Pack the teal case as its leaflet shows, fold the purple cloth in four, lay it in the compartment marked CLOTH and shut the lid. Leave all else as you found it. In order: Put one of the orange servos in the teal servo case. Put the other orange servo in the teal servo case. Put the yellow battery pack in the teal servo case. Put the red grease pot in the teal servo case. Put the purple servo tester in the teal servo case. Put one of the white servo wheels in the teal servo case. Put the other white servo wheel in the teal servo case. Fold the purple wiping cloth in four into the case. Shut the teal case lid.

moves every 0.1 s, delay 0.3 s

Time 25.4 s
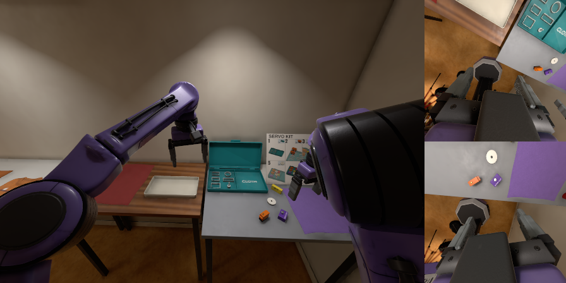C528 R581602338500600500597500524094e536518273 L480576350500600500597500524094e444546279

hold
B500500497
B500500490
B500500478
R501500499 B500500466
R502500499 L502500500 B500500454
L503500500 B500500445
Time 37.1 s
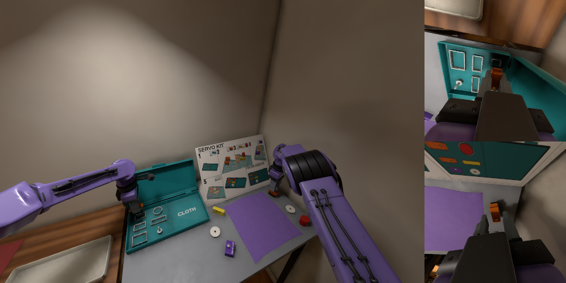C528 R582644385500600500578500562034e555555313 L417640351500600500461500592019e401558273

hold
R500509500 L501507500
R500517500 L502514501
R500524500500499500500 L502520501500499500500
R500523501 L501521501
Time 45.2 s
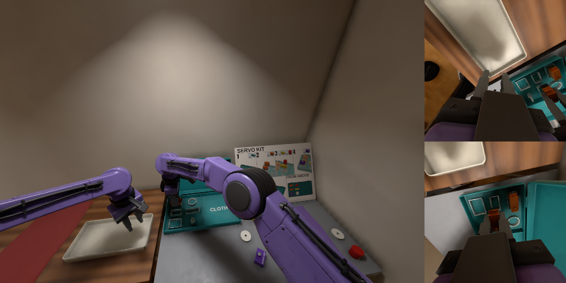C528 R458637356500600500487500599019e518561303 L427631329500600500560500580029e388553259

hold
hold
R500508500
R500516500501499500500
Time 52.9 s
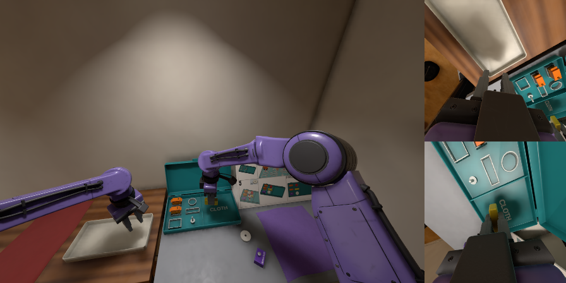C528 R493633356501600499501501600015e542541303 L427631329500600500560500580029e388553259

R483517503501496501500
R492512502
hold
hold
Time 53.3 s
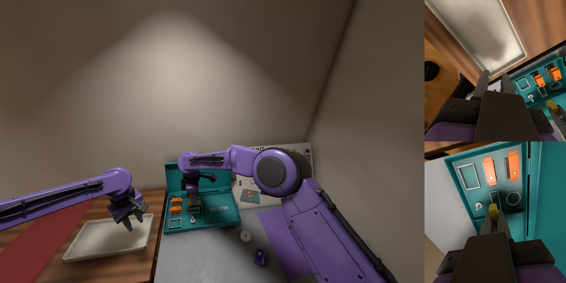C528 R478637358500600500487500599015e533549306 L427631329500600500560500580029e388553259

R500501500
hold
hold
R501508500500500501500
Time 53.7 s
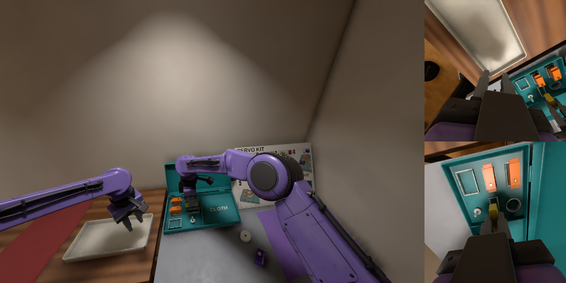C528 R476640359500600500486500599015e532550306 L427631329500600500560500580029e388553259

R501516500
R501522500499500501500
R501522500
R500519500
R500515500500500501500
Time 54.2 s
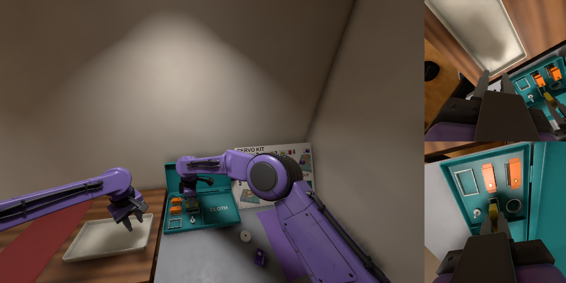C528 R476643359499600500486500599015e532552307 L427631329500600500560500580029e388553259

R500513500
R500512500
R501509500
R500505500
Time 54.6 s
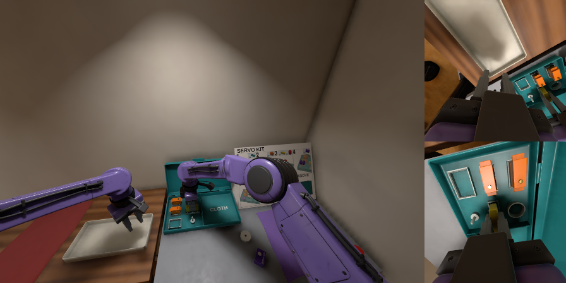C528 R476649359499600499486501599015e531555308 L427631329500600500560500580029e388553259

hold
hold
hold
R500502500500500500533
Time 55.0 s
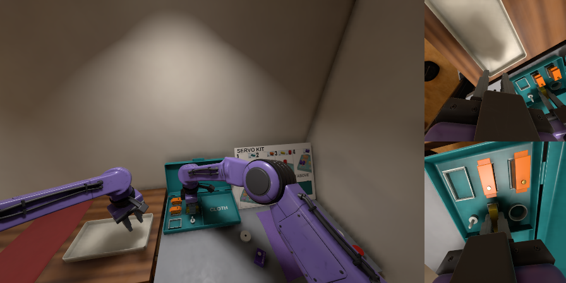C528 R476651359498600500486500599015e531556309 L427631329500600500560500580029e388553259

hold
hold
hold
R501491499
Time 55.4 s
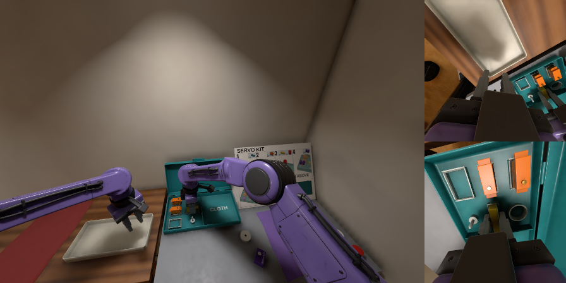C528 R476651359499600500486500599048e531557308 L427631329500600500560500580029e388553259

R502475499
R512462497500502500500
R529457492500506500500e530460491
R550464486500510500500
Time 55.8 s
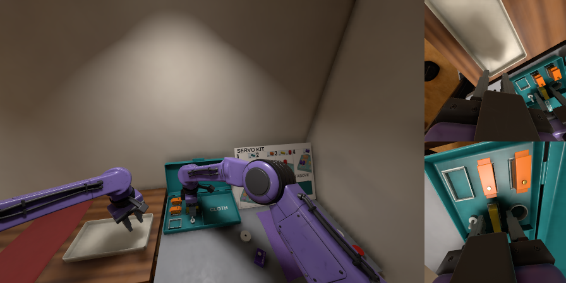C528 R477650359499600500486500599048e531555308 L427631329500600500560500580029e388553259

R568477481499514500500
R579489479499518500500
R583497477499521500500
R584500476499523499500
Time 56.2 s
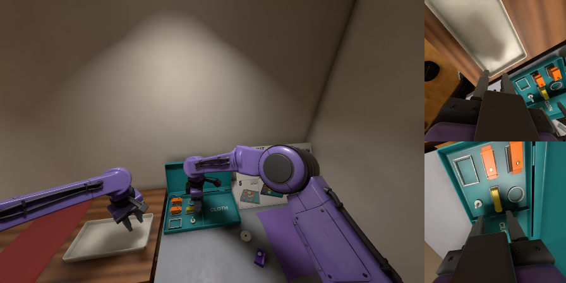C528 R488638356498600501494499600048e542542305 L427632329500600500560500580029e388553259

R584500475499524499500
R584500476499526499500
R585500476499527499500
R585501476499528499500
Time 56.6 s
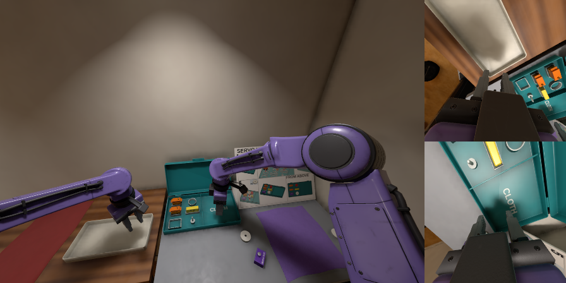C528 R514637349498600501517500599048e558531298 L427632329500600500560500580029e388553259

R585501476499529499500
R584500476499530499500
R584500476499530499500
R584500476499530499500
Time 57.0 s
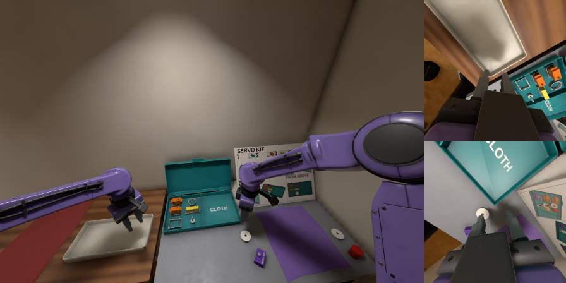C528 R540637342499600501545500589048e571524288 L427631329500600500560500580029e387553259

R585501476499530499500e531495468
R585501476499529499500e529497470
R585500476499528499500e521497473
R585500475499527499500e508495481
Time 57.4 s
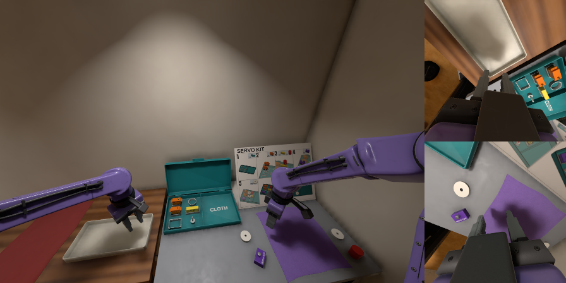C528 R566637334499600501571501570048e581521278 L427631329500600500560500580029e388553259

R585500476499527499500e500495489
R585500476500525498500e500497495
R585500477500524498500e503501500
R584500477500521499500e504504506
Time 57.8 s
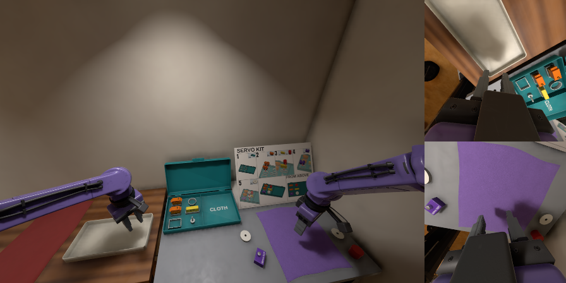C528 R592637327499600500588501547048e586520271 L427631329500600500560500580029e387553259

R581502477499519499500e504508513
R570508480499515499500e505512520
R554517485499510499500e506516525
R536521490500506499500e505516525
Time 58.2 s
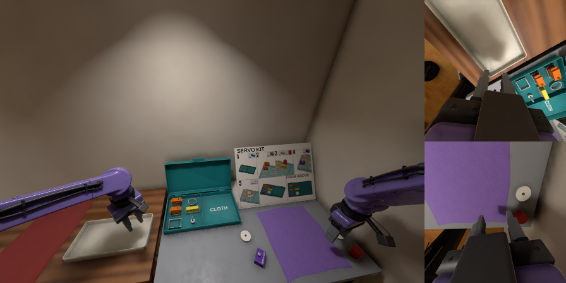C528 R618637320499600500597501524048e588521272 L427631329500600500560500580029e387553259

R520518495e502512520
R509511498
R503504499500501499500
hold
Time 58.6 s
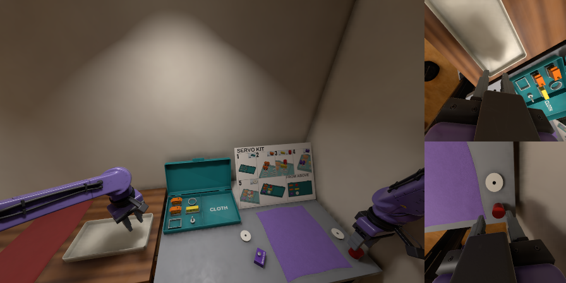C528 R632643316499600500599501515048e590525279 L427631329500600500560500580029e387553259

hold
R500500500
hold
R500501500
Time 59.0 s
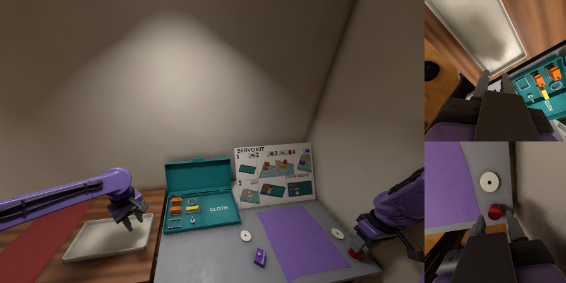C528 R633644316500600500599500514048e590526280 L427631329500600500560500580029e387553259

R499507500
R499513499
R499517499
R500517499
R500512500
hold
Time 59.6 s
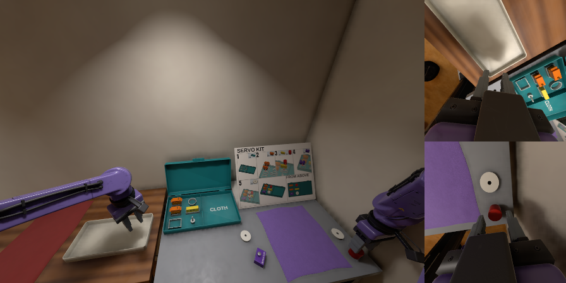C528 R633646316500600500599500514048e591528281 L427631329500600500560500580029e388553259

hold
hold
hold
R500500500500500500460
